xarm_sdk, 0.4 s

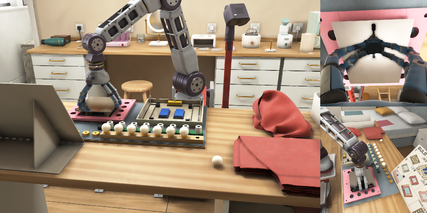R 643 -352 856, 0 0 -100, -2 -100 0, 126, tips 18 -81 143, 18 81 143, -18 81 143, -18 -81 143. Base. Camera 1786 86 1314, -92 -15 -37, -15 99 -2
arm.set_servo_cartesian([642.5, -352.3, 856.3, 180.0, -0.2, -1.0])
arm.set_gripper_position(850)
arm.move_thumb(18.3, -80.6, 143.1)
arm.move_index(18.4, 80.9, 142.8)
arm.move_middle(-18.4, 81.3, 142.6)
arm.move_ring(-18.4, -80.6, 142.7)
base.move(0.0, 0.0, 0.0)

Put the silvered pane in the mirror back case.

arm.set_servo_cartesian([642.5, -351.1, 860.1, 180.0, -0.2, -1.0])
arm.move_thumb(18.3, -62.5, 148.0)
arm.move_index(18.4, 51.9, 150.8)
arm.move_middle(-18.4, 49.7, 151.3)
arm.move_ring(-18.4, -49.6, 151.7)
base.move(0.0, -0.1, 0.0)
